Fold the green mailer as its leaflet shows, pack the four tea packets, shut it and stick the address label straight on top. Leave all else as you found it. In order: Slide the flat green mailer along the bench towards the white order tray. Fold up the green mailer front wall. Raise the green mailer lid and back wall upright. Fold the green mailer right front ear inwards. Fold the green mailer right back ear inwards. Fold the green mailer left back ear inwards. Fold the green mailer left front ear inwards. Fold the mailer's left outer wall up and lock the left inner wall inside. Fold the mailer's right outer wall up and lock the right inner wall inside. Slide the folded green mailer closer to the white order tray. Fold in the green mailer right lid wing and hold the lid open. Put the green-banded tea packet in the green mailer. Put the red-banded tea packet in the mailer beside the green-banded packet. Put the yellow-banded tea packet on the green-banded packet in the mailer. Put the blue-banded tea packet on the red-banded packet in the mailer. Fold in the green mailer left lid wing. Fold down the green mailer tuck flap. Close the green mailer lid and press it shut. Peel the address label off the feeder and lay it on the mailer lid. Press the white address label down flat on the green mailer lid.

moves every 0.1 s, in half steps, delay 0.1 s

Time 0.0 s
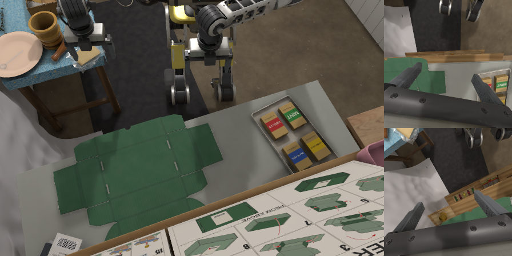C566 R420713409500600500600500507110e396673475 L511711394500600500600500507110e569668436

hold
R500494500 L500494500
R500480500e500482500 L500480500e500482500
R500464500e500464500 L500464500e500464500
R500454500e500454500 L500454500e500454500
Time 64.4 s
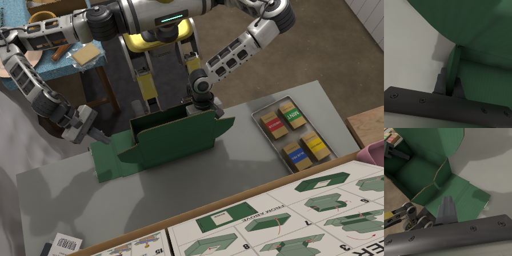C566 R432737344568570478465505407000e353703414 L514753357515589458406499465009e560672415

R448546542495462493500
R447552551495460493500
R448554553494460491500
R453556549495462493500
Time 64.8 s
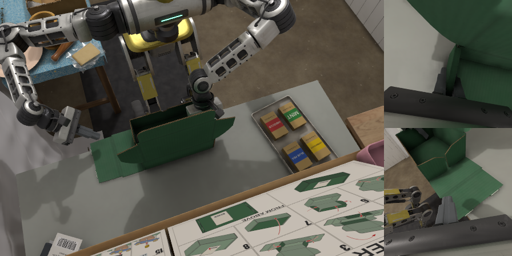C566 R419748355577564499496503400000e352707422 L514753357515589458406499465009e560672415

R458562540495468493500
R470564527496476495500
R485562510e503504481
R497548499e503504481
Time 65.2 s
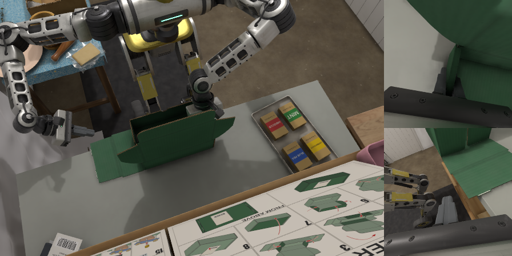C566 R412760361579561510513500401000e352707423 L514753357515589458406499465009e560672415

R500526496e502500488
R501508497501500502500e502500493
hold
hold
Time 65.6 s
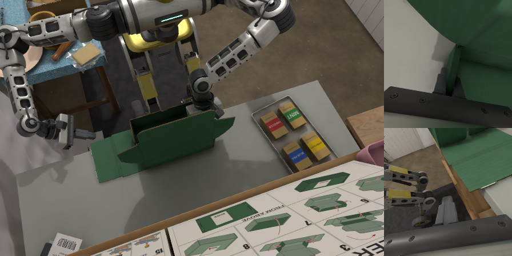C566 R412764360578561511513500401000e352707420 L514753357515589458406499465009e560672415

hold
hold
hold
R502500499
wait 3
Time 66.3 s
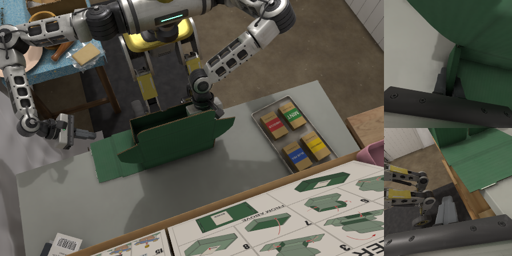C566 R413764361578562511513500401000e352707420 L514753357515589458406499465009e560672415

R506498476
R512496454500498500500
R517498444
R516498448
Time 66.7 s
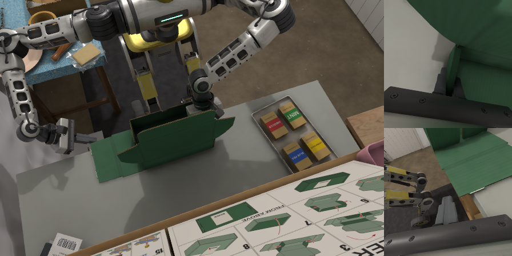C566 R414764355578562511514500401000e353706415 L514753357515589458406499465009e560672415

R511480468
R506458487
R506438498
R512428502
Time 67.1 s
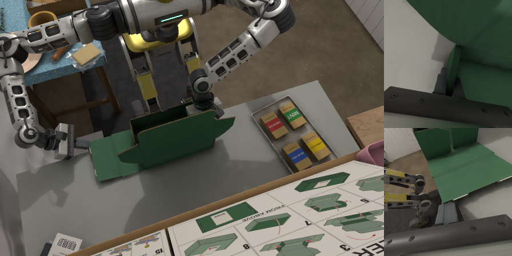C566 R416755349578562511514500401000e355705410 L514753357515589458406500465009e560672415

R519428505
R526430507500502500500
R537434507500506500500
R545438506501512502500
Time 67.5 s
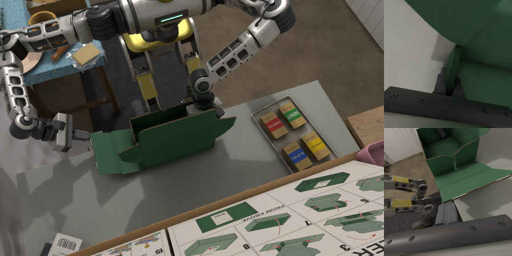C566 R421742351578562510513500401000e354705412 L514753357514589458406499465009e561672415

R552448501500520504500
R556456495500526506510
R559466481500532506500
R561472465500534506517
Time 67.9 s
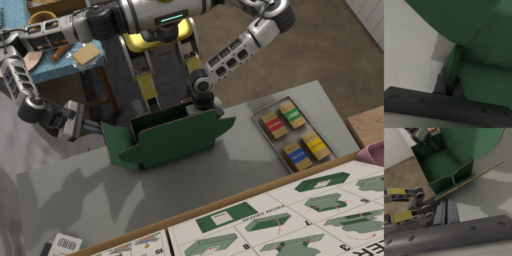C566 R433730350575566495494499400010e354704413 L514753357515589458406499465009e560672415

R563478458502536506500
R566484459503538507515
R564490462503538507500
R559494464503538507512
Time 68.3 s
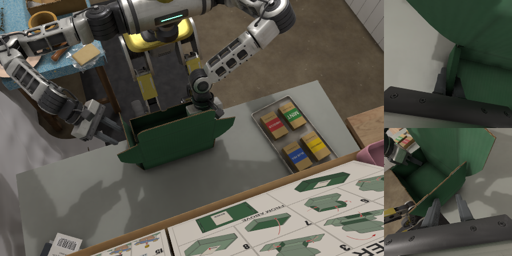C566 R447726342568570477468500405034e358700402 L514753357515589458406500465009e560672415

R551500471505540507500
R544506481506540509511
R533512487506540510500
R525514492508538510500 L498528505
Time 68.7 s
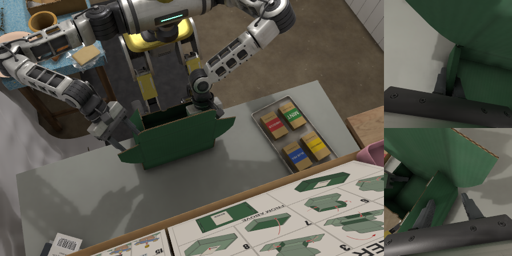C566 R455727338556574464446500416057e362698394 L514753357515589458406500465009e560672415

R521520498508538510500
R520524503510538509503e536474460
R519532503513538510500e539478457
R517536504513538510500e543484455
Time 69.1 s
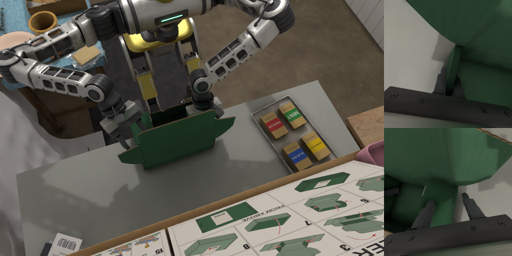C566 R460731338538581455423500436060e371692383 L514753357516589458407500464009e560672415

R512542502511540506500e540490460
R508546499509540505496e540492465
R502550495509536505500e540496469
R501554491508530503487
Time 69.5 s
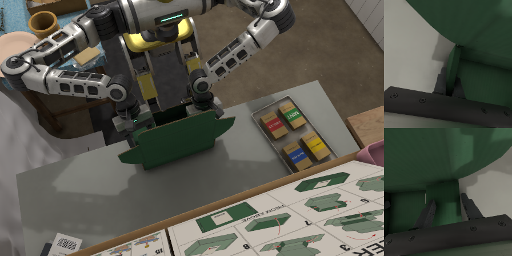C566 R463740339522585452409500459056e380691376 L514753357516589458407500464009e560672415

R497556488505518502500
R498564490504504500482
R486548486
R484536491504498500490
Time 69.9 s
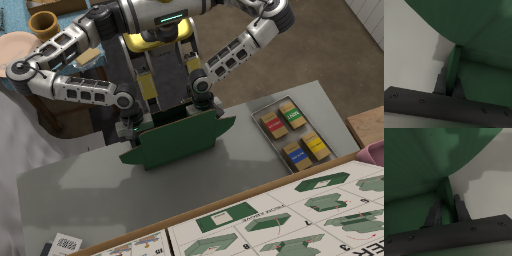C566 R460748336517586452406500466027e380693375 L515753357517589458407500464009e560672415

R483516490503500501489
R486512491503502503490
R488508492502502506490
R490504491500502506490
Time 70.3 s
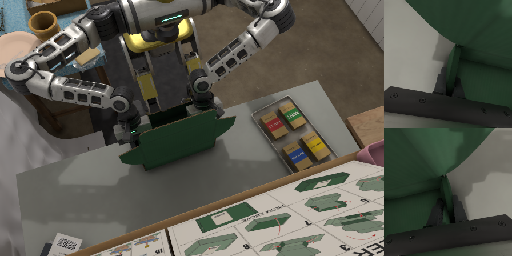C566 R460748336520586453406503465021e379694376 L515753357516589458407500464009e560672415

R491504493501502508490
R491504493499502509490
hold
R493506492498500507491
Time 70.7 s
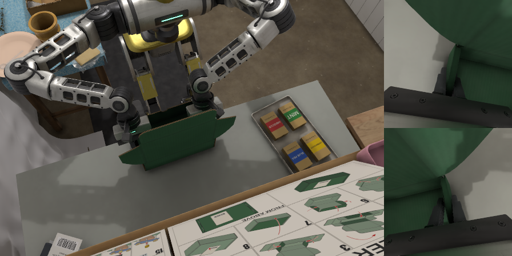C566 R459748336520586453406503466017e378694376 L515753357516589458407500464009e560672415

R493506492498500507492
R493506494500502506492
R493506494500502506493
R495508493500500504493
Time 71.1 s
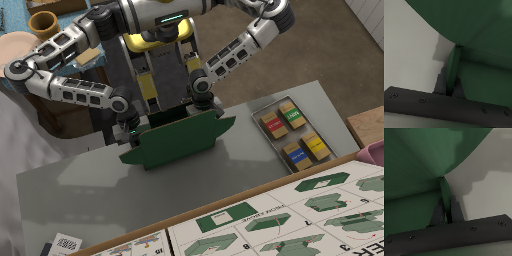C566 R459748336519586453406502466012e378694376 L515753357516589458407500464009e560672415

R496508495498500505494
R496508495500502504495
R499508496501502502495
R499508496501500502500
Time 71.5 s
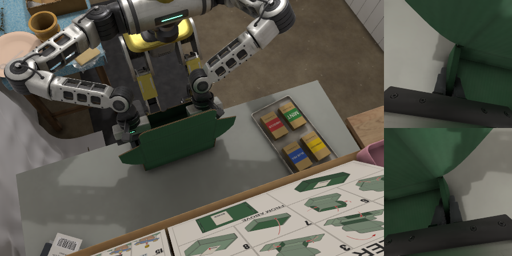C566 R458748335518586453406501466008e378694376 L515753357517589458407500464009e560672415

hold
hold
R502512493502500499509 L495516504496502501513
R503518492502498499500 L495508504
R503528492 L498504501496502500500
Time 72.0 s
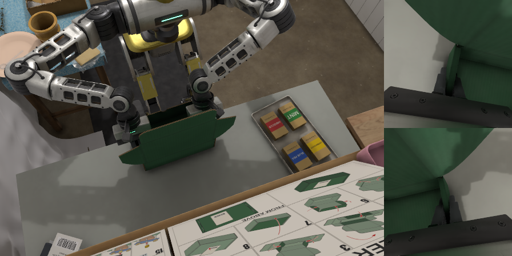C566 R459748335518586453406500465008e379694376 L514753357516590459407500464022e560672415

R500538494501500502500
R500546494501500502509 L500504504495502498500
R499546498 L497502510492500497500
R497546499 L497502514492500497500
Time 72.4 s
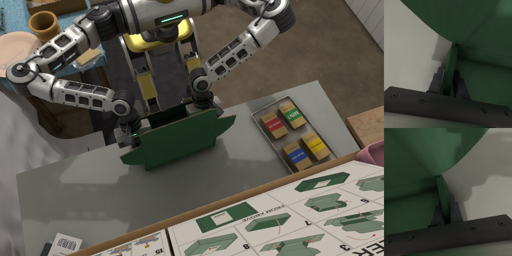C566 R459752335518587454407500464010e380695375 L514752358516589457406499465022e560671415

R497554497 L497502514492500497500e493486503
R496558495 L497502514494500496500
R497562493 L498502512494502496500
R497562493 L498504507
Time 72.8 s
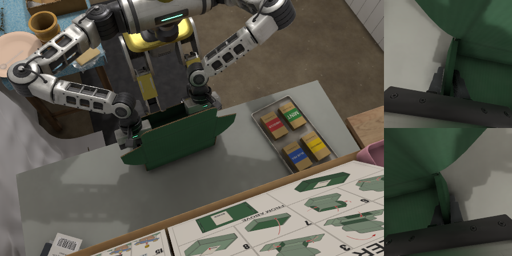C566 R459753335517589457407500463010e380695374 L513751361518587453407500464022e559669416

R500506496502500499500 L501506491503500501500
R500506496
hold
L502500499
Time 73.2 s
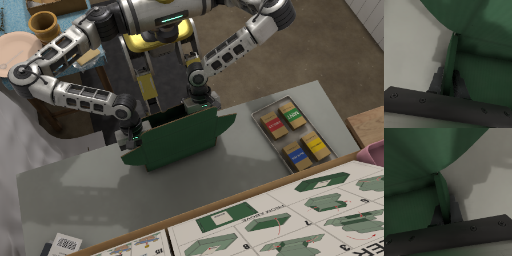C566 R460753334517590459407500463010e381695374 L513752361517588455406500465022e559669416

hold
R499508498496500500512 L502500499497498499500
R503512492490498497500 L504498505497494497500
R506510489487496494500 L504496511497492499478
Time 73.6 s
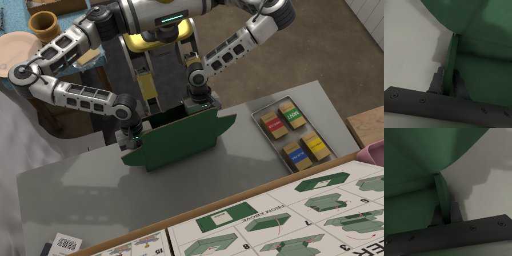C566 R460753334517589458407500463015e381695374 L513752361518587454407500464022e559669416

R505506490490498495500
R500496494492496497500 L502500499
R496476501492486490500
R493456509489474483500
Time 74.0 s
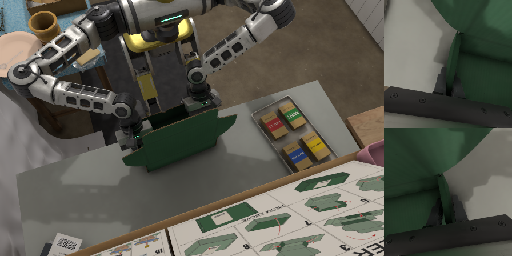C566 R461751334520587455408500460022e380696375 L513751363519586454408500461009e559668416

R493444516487466479500
R492444518490466480500
R493444516492466480500
R494446513492466480500 L506500498
